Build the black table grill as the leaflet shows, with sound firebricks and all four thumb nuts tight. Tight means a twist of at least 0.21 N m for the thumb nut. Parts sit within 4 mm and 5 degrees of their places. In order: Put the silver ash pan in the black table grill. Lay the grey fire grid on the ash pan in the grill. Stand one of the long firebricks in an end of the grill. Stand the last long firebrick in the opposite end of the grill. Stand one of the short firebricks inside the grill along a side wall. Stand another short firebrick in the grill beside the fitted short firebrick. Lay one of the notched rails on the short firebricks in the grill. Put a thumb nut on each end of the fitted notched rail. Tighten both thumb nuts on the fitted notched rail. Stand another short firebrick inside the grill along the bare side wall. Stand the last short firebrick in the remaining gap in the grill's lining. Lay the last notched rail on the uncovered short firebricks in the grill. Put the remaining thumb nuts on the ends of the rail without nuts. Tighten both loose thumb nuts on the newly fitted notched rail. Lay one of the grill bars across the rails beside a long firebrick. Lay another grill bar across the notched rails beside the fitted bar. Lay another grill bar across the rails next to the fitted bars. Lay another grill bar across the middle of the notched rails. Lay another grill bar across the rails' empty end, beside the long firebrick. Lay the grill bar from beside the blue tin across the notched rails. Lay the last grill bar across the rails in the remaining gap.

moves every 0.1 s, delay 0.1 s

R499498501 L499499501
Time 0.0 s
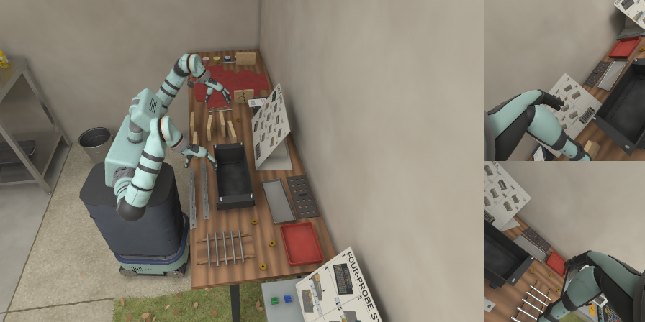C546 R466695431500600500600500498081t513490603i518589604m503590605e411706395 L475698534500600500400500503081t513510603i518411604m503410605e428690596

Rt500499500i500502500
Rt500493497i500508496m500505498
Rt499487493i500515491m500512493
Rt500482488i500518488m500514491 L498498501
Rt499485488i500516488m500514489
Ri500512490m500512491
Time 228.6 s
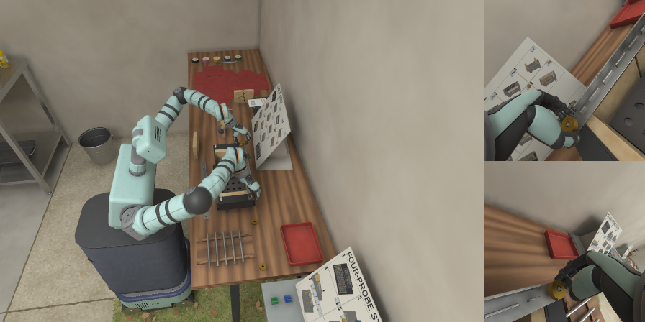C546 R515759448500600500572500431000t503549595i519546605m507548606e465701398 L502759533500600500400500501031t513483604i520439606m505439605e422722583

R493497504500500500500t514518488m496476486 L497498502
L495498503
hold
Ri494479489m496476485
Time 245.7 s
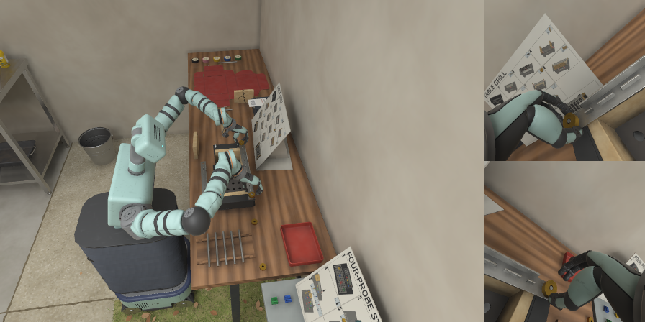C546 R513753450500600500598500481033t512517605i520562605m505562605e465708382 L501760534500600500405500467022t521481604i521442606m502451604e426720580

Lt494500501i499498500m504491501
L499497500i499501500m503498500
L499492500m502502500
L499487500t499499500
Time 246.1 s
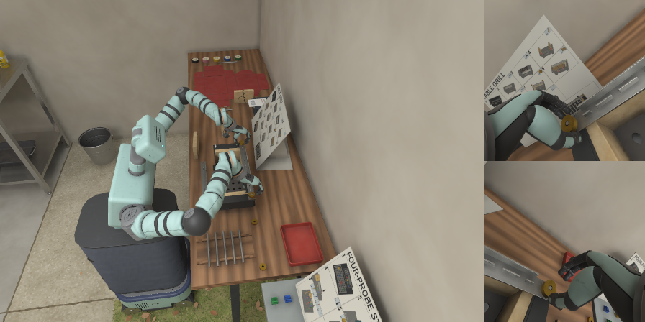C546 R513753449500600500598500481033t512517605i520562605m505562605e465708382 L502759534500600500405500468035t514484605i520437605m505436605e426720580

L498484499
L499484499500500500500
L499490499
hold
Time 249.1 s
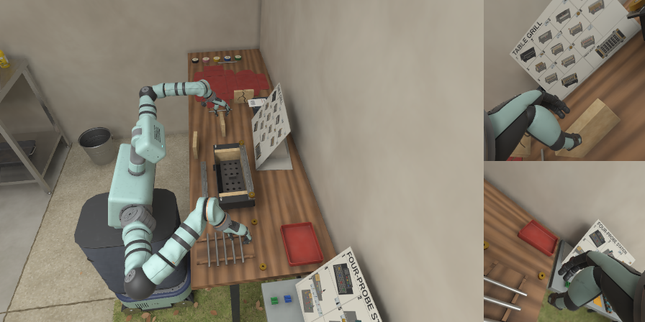C546 R500745388500600500598500481033t513517605i520562605m505562605e428721338 L473764598500600500401500483038t513486605i520435605m505435605e376727591

hold
hold
hold
R499499501
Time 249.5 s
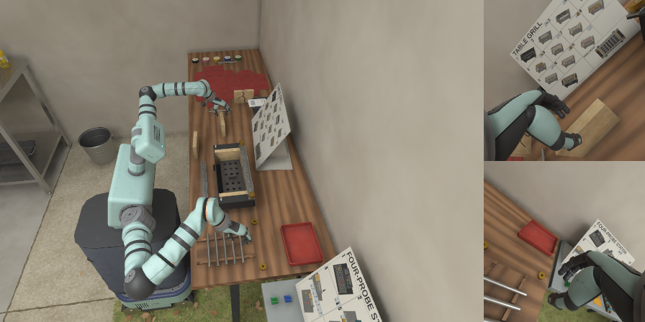C546 R500745387500600500598500481033t513517605i520562605m505562605e428721338 L473763597500600500401500483038t513486605i520435605m505435605e376727591

hold
hold
hold
L499506499
L500513499t500498500i500503500m500503500
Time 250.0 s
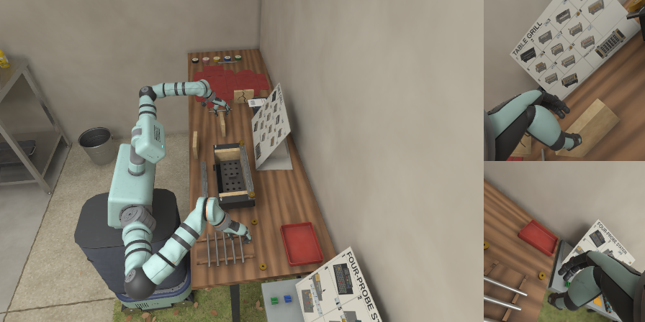C546 R500745388500600500598500481033t513517605i520562605m505562605e428721338 L473763597500600500401500483038t513486605i520435605m505435605e376727591

L500515499t500492499i500504499m500503499
L499514499t500498500i500502500m500502500
L499508499t500491498i500504499m500504499
Lt500502500i500499500m500500501
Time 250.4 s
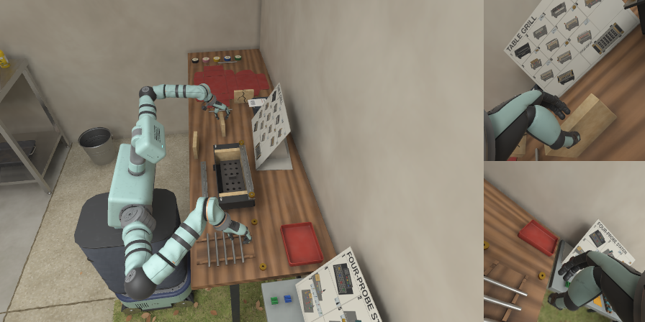C546 R500745388500600500598500481033t513517605i520562605m505562605e428721338 L473770597500600500401500483031t513481604i520438605m505437605e376727591

hold
Lt500501501i500501501m500502501
Lt500493501i500508501m500508500
Lt500490500i500511500m500511499
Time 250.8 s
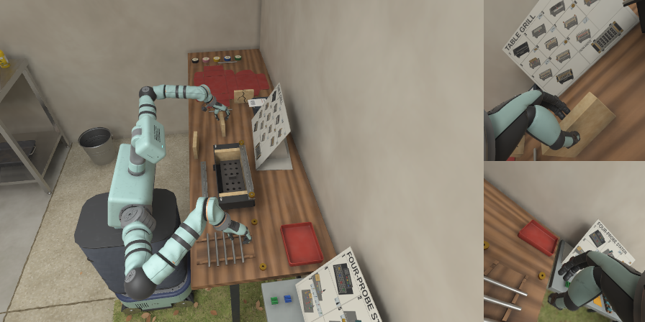C546 R500745388500600500598500481033t513517605i520562605m505562605e428721338 L473771597500600500401500483031t513482604i520438605m505438606e376727591

Lt501489498i500505499m500506498
Lt500499500i500503500m500502500
Lt501487496i499508498m500506498
Lt503472488i498516495m500514494
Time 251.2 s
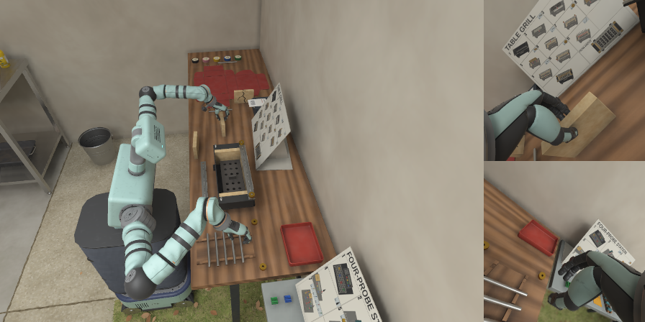C546 R500745388500600500598500481033t513517605i520562605m505562605e428721338 L473771597500600500401500483018t513476605i520445606m505445605e376727591

Lt506459476i497523490m499521489
Lt505462478i497521491m499519490
L499498499t505463479
Lt505465481m500518491
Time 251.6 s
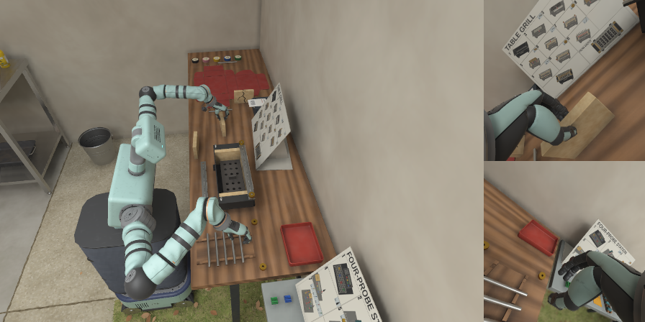C546 R500745388500600500598500481033t513517605i520562605m505562605e428721338 L473771597500600500401500483013t513473604i521447605m503447605e376727591

Lt504468484i493516494m503515493
Lt503472488i491512495m504511495
Lt502481493i494509497m501508497
Lt501494499i501504499m499504499
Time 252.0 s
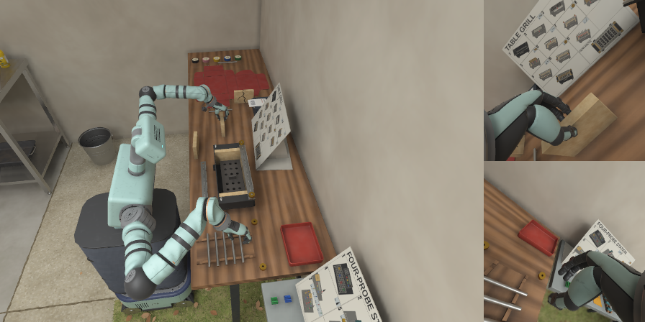C546 R500745388500600500598500481033t513517605i520562605m505562605e428721338 L473771597500600500401500483014t513474604i521448605m505447605e376727591

R499498500 Lt500501500i505501499m498501499
Lt500502500i504500499m498500499
Li503499499m499499499
Lt500502500i502498500m499498500
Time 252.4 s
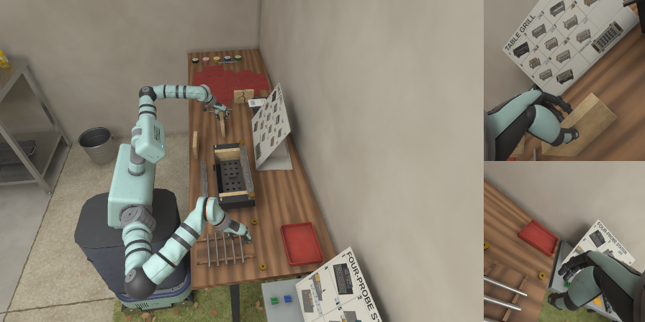C546 R500745388500600500598500481033t513517605i520562605m505562605e428721338 L473771597500600500401500483018t513477605i526447605m503446605e376727591

Lt500505499i500494500m500494500
Lt500509499i497488500m501486500
Li495489500m502488500
Lt500505500i496493500m502494500
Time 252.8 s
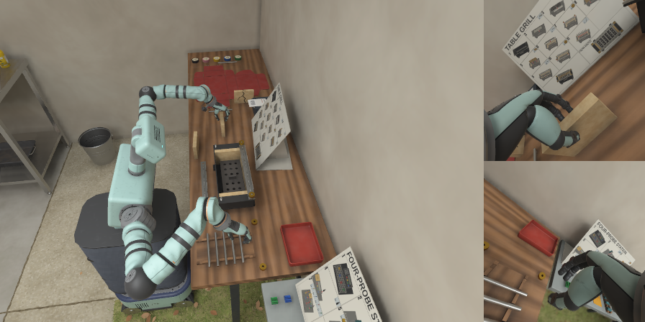C546 R500745388500600500598500481033t513517605i520562605m505562605e428721338 L473771597500600500401500483032t512483604i525439605m503437605e376727591

Li496498500m502500500
hold
L499497500
L499489500
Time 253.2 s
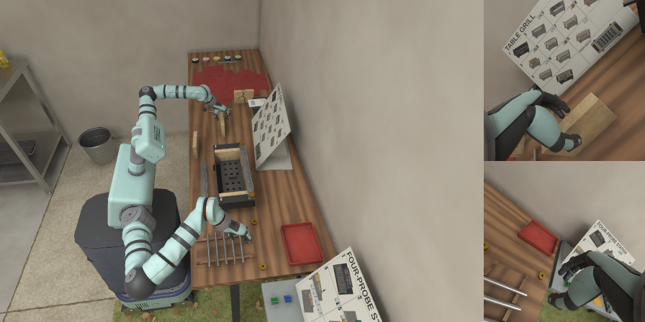C546 R500745388500600500598500481033t513517605i520562605m505562605e428721338 L473771597500600500401500483039t512486604i521435605m505435605e376727591

L499481499
L499478499
L499478499
L499486499
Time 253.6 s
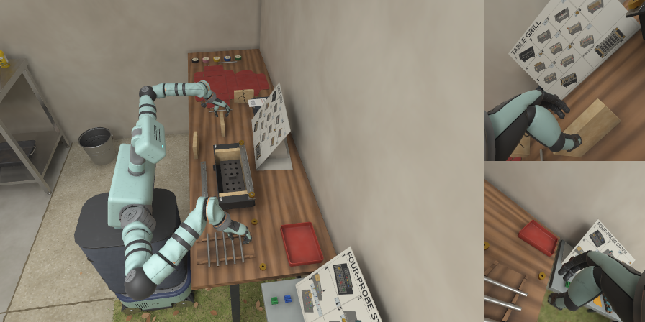C546 R500745388500600500598500481033t513517605i520562605m505562605e428721338 L473764597500600500401500483039t512486604i520435605m505435605e376726591

hold
L499498500
hold
L499500499500501500500
L499507499500502500500
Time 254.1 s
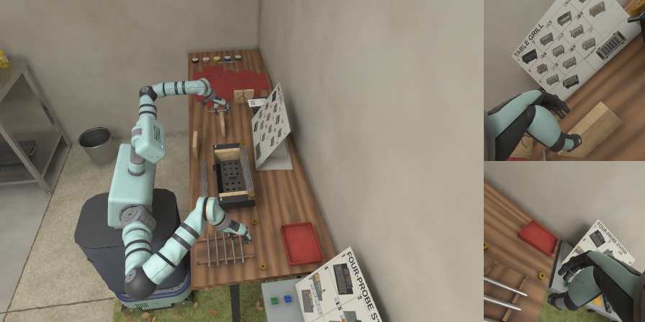C546 R500745388500600500598500481033t513517605i520562605m505562605e428721338 L473762597500600500401500484039t512486604i520435605m505435605e377726591

L499516499500503500500t500497500i500502500m500502500
L499519499500503500500t501495500i499502500
L498518500t501484497i499507499m500507498
L498511500t500498500i499500500m500501500
